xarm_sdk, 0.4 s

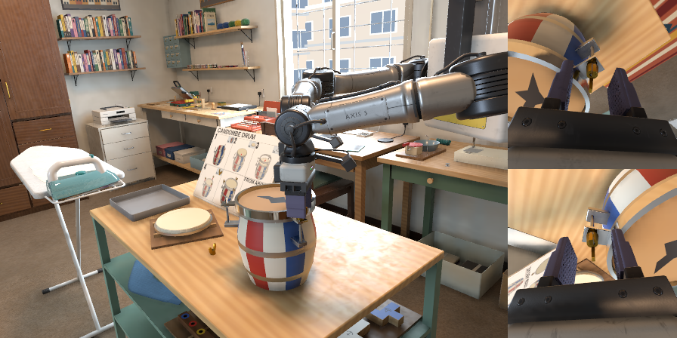R 589 35 226, 0 0 -100, 46 89 0, 45. L 658 228 226, 0 0 -100, 54 84 0, 45. Base. Camera 904 927 536, -21 -94 -29, -97 23 -7
right.set_servo_cartesian([589.2, 35.2, 226.1, 179.8, -0.1, 152.4])
right.set_gripper_position(409)
left.set_servo_cartesian([658.3, 228.1, 225.8, -180.0, 0.1, 147.3])
left.set_gripper_position(404)
base.move(0.0, 0.0, 0.0)

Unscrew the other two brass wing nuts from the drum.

right.set_servo_cartesian([589.4, 35.1, 226.2, 179.8, 0.0, 97.6])
left.set_servo_cartesian([658.3, 227.8, 226.3, -179.9, 0.1, 92.4])
base.move(0.0, -0.2, 0.0)
